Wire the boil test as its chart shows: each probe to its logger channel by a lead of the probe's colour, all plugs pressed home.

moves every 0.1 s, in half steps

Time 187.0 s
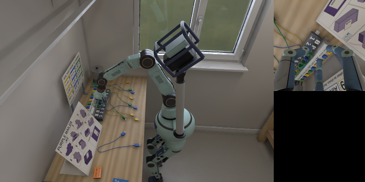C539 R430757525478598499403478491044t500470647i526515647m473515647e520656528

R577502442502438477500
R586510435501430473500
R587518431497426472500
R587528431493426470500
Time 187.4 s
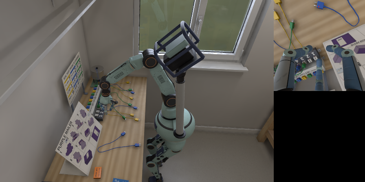C539 R449760511499600493418495443044t500470647i526515647m473515647e524654525

R584534434490426467500
R584536436488426466500
R581536437484426467500
R579536436480428466500
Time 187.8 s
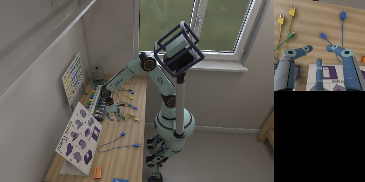C539 R468767497527596492460503408044t500470647i526515647m473515647e520656521

R577536438478430465500
R577536438476432466500
R578536440474434466500
R578538440473434463500
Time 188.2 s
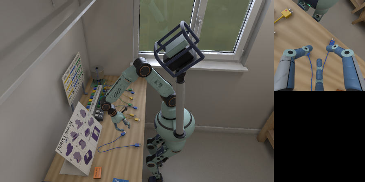C539 R485775484553584497510490401044t500470647i526515647m473515647e512663513

R573540441471438462500
R568546443473446463500
R564550448475456468500
R549542462482472479500
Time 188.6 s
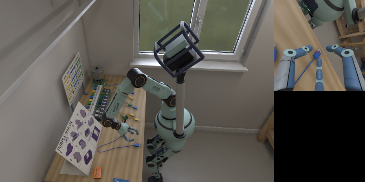C539 R500784473572569507540466415044t500470647i526515647m473515647e503674500

R532528475491486489500
R517514489
hold
hold
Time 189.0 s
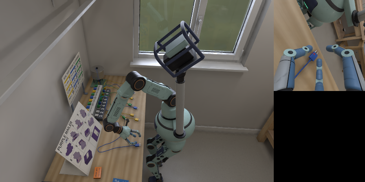C539 R503787471574567508542463417044t500470647i526515647m473515647e501678496

hold
hold
R499508491498498499500
R500518483
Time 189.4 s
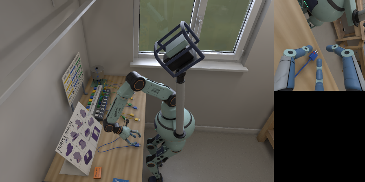C539 R503788470574567508543462418044t500470647i526515647m473515647e501678496

R502528475499496497500
R505536474499496497500
R505536480
R505532491
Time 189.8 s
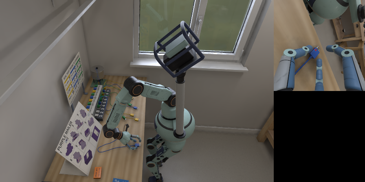C539 R504795465575566509544461419044t500470647i526515647m473515647e498685491

R503522499
R502514501t500505500i496497500m506497500
R498510499
R496510499t500504501i496497500
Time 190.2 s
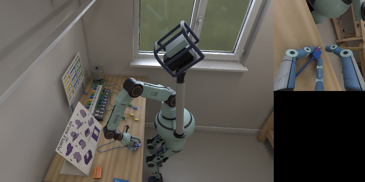C539 R504798465575566509544462419034t500477646i523513647m479514647e497687490

Rt500501500i496498499m504497498
Rt500505498i490494496m510493495
Rt500509496i485491493m515490493
Rt500504499i493496497m506495497
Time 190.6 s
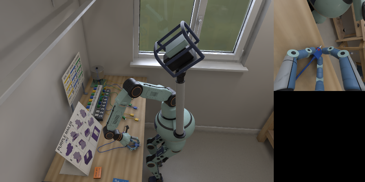C539 R504798465575566509544462419019t500480644i512506642m485512645e497687490

Rm504495499
Rt500505498i499500500m504492497
Rt500509496i494497497m510489494
R500502500m511488493
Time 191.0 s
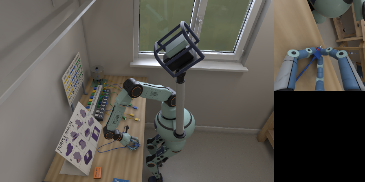C539 R504798465575566509544462419016t500481644i509505641m485512645e497687490

Rt500510496i494497497m511488493
Rt500510497i497498499m510487494
hold
hold
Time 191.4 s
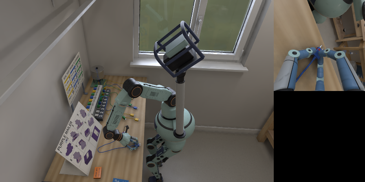C539 R504798465575566509544462419013t500481645i505503639m485513645e497687490

Rm510486493
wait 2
R501496498m510485493
R500486500
R499462502t500508496i502502501m506486494
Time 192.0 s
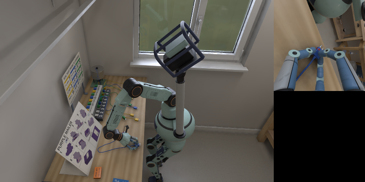C539 R504797465575566509544462419013t500481646i504502639m485512645e497686490

R494438504502502501500t500505498i507504504m501489498
R485412507507510509500t500504498i508505504m500491498
R477394511515522518500
R473384516521538531500i503501501m504493497
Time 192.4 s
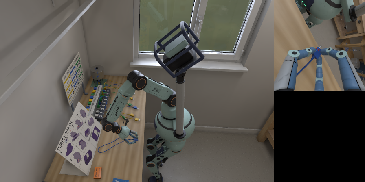C539 R500779466570571507539469413020t500480646i511507643m481510646e506673497

R473388518527550539500t501506498i499499500m508492496
R472390520528558541500t500508497i497498499m510491495
R471392517524564540500t500509497i495497498m511491494
R469392517518568540500t500510495i494497497m512490493
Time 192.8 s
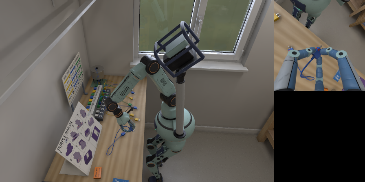C539 R494756470546589496504494400018t500480646i510505642m483510646e526654512

R471394517514570539500t500511495i494497497m513488492
R473394518508570537500
R473394518503572535500m511486492
R471396517495574532500i500500499
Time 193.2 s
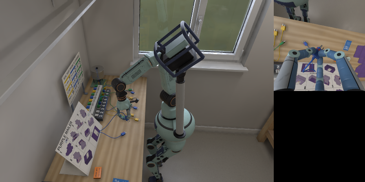C539 R487732474514598485453493412013t500481645i504503640m484512646e548645525

R471396517490574530500
R471396517485576526500
R471396517479576524500
R471396517473574522500
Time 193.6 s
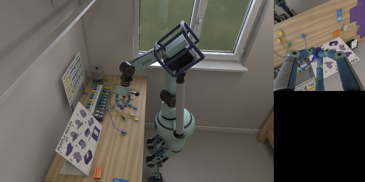C539 R480713477486596476420475446013t500481645i505503639m484512646e566644535

R471396517470574519500i500500501m510485493
R471396517464570517500
R469394517461570516500
R471396517456568512500
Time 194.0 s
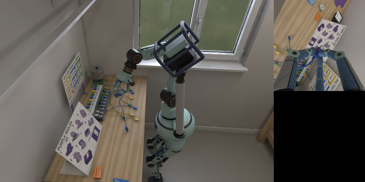C539 R472686481455583468411456510013t500481645i505503640m484511646e577645541

R471398517454564512500
R477408517458558507500
R489424519462550500500
R509454524476538490500
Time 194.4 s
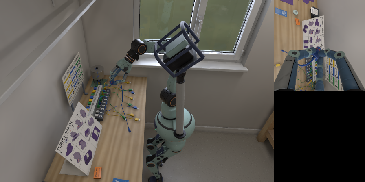C539 R468666485438571466428464559013t500481645i505503640m484511646e581646543

R526478528488530481500t501511495m509484492
R535494527496524475500t501509496i502501501m507486494
R540500526499522472500t501510495i501500500m509485493
R540500526500520470500t501511495i500500499
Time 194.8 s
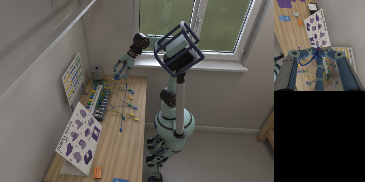C539 R475664491444579474436480574014t500481645i506503640m483511646e581646543

R540500526502520471500t501511495
R539502528502522469500t501511495
R539502528503524467500
R538502526505524468500
